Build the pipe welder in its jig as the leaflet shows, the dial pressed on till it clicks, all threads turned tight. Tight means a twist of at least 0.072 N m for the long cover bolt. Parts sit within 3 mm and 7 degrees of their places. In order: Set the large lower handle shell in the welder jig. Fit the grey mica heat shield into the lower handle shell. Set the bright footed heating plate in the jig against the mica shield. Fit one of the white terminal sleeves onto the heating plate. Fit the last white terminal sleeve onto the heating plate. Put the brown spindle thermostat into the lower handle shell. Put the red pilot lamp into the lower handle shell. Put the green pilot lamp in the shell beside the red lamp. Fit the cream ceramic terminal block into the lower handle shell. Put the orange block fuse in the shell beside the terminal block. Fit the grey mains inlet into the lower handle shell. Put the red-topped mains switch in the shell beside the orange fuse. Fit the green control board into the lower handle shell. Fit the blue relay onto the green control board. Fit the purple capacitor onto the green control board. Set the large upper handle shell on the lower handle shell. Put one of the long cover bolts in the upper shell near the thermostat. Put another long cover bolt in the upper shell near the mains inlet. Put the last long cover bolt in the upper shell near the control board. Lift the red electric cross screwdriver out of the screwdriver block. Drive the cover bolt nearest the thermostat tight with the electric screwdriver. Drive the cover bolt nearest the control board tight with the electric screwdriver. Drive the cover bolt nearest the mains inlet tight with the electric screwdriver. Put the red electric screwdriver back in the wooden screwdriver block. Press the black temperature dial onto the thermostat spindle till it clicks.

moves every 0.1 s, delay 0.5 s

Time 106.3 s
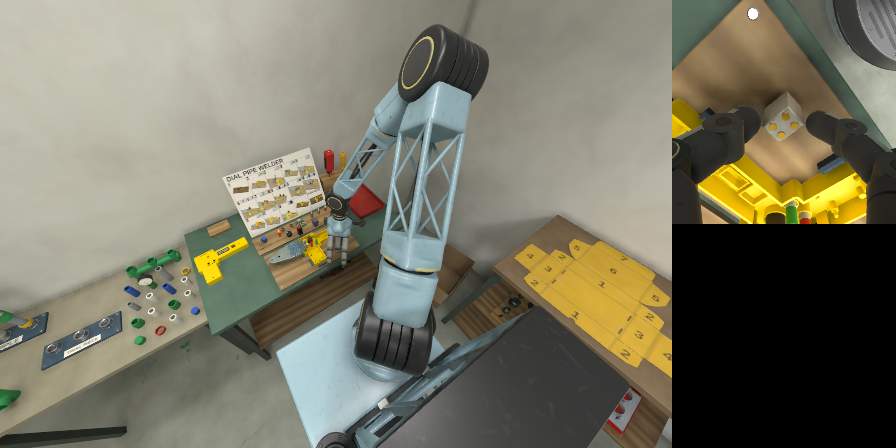C551 R504709394502600497484497401035t500470676i530603672m500528678r470604672e547537367

R501477500498508501500i500508493
R501484501497516502500r500503497
R501493501495525503500i500504496r500502498
R501501501494532504500
R501504502493536505500i500499500r500502498
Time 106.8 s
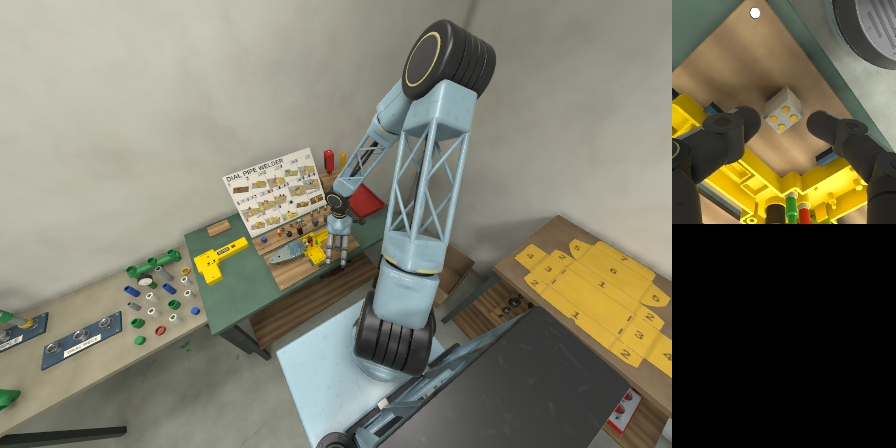C551 R504705394502600497483497401035t500470676i530618662m500528678r470623658e548535365

R502503501494535506500
R502503500495531506500
R502504500497523505500
R501505500499513503500
R500505500500506501500i500500501r500503497
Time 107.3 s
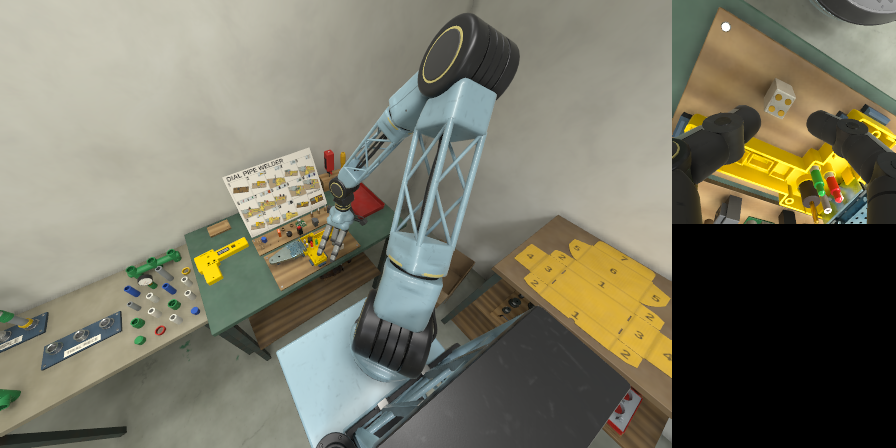C551 R504700394495599490447489416035t500470676i530625657m500528678r470623659e554533361

hold
Ri500500501
hold
hold
R501506499500498501500t500503500m500497500r500502498
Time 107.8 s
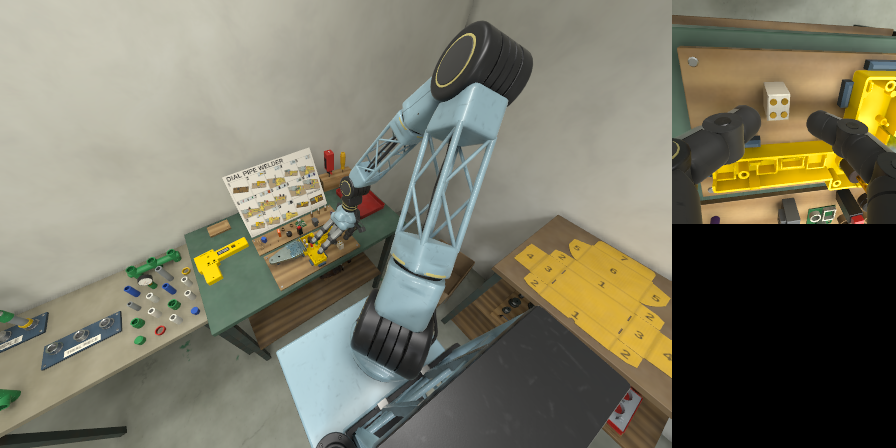C551 R504702394483598489418480446035t500470676i530624656m500528678r470623659e560535361

R501513499t500502499i500501499m500497499
R501517500499498500500t500505499i500499501m500492498r500499500
R499515500t500502500i500502498m500499500r500503497
R500509500t500502500i500502498m500498500r500503497
Rt500499501m500502502r500506495
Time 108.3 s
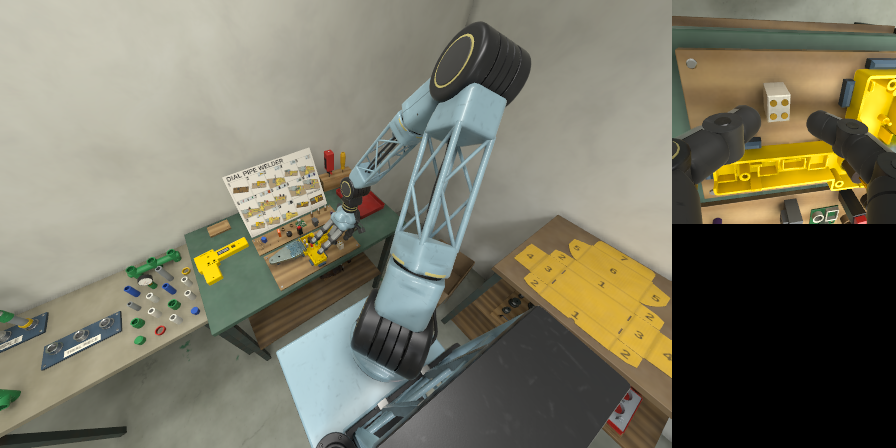C551 R504702394483598489418480447035t500470676i530623658m500528678r470622659e560535362

Rt500501500m500498500r500505496
Rm500500501
Rt500504500m500496500r500502498
Rt500504500m500496500
Rt500504500m500495500r500501499
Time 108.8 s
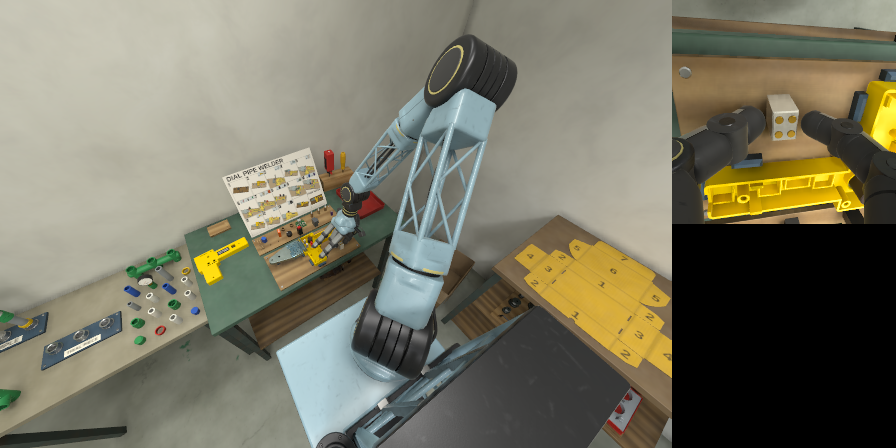C551 R505709394483598487419479445027t500473675i530622659m500524677r470620662e560540367

Rt500504500m500495500
Rt500504500m500495500
Rt500499500m500499500
Rt500502499i500502498m500494498r500498501
Rt500506498i500498501m500488495r500494505
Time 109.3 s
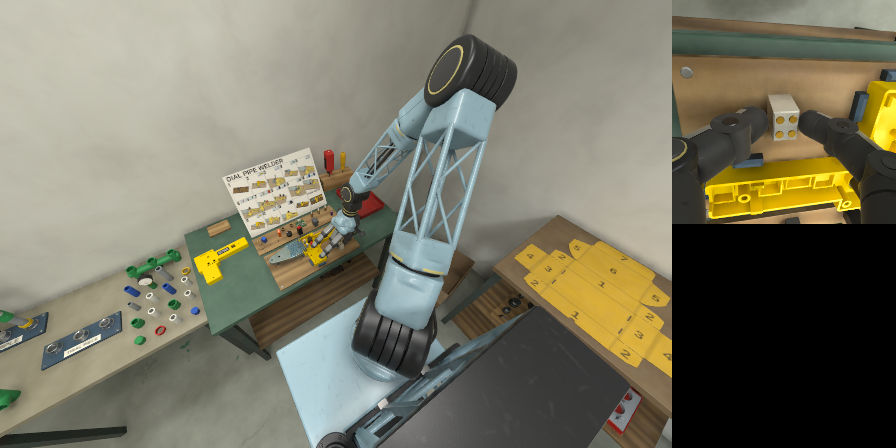C551 R505709394483598488419479445021t500476675i530622660m500521678r470624658e560540367

Rt500509497i500494505m500485494r500493506
Rt500509497i500492506m500487495r500492506
Rt500510496i500494504r500492506
Ri500496503r500492506
Rt500510497i500499501r500492505
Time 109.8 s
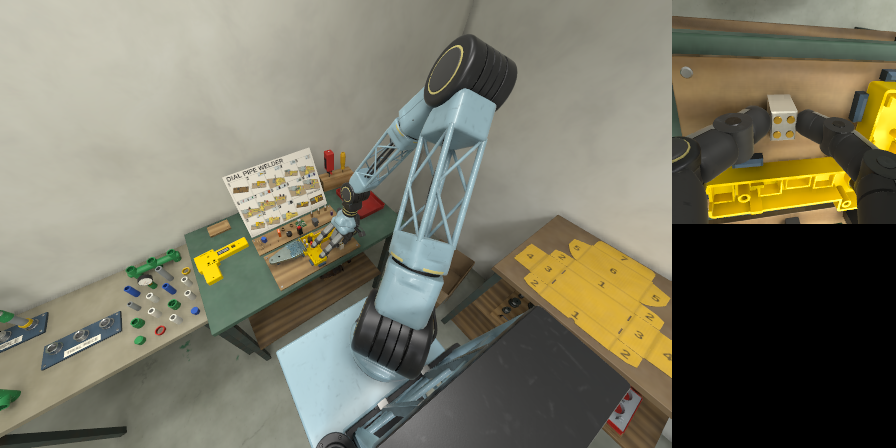C551 R505709394483598488419479445017t500477676i530621660m500518678r470623658e560540367

Rt500509497m500487495r500492505
R499498500r500492505
R498490501r500492505
R496481502i500499500r500492504
R489477504
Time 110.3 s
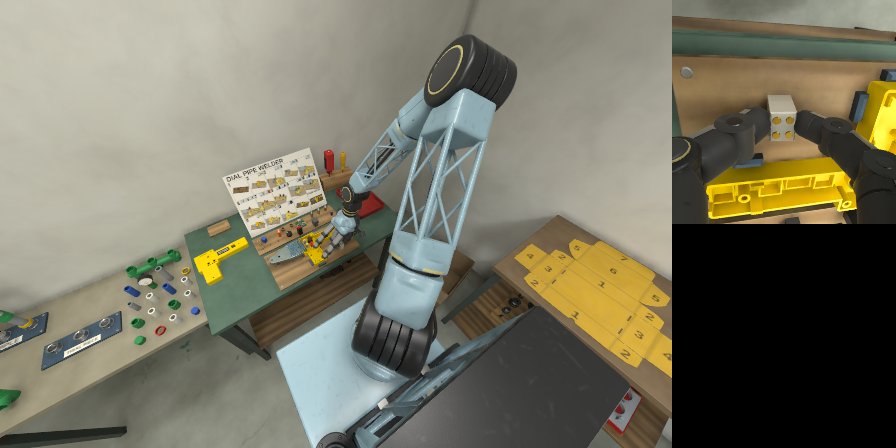C551 R505709394483598488419479445015t500478675i530607671m500517677r470612667e560540367

R479478508i500499500r500496502
R466478514499500499500i500495503r500496501
R458477517499500498500i500493504r500497501
R458480516499500498500
R464487513499500498500
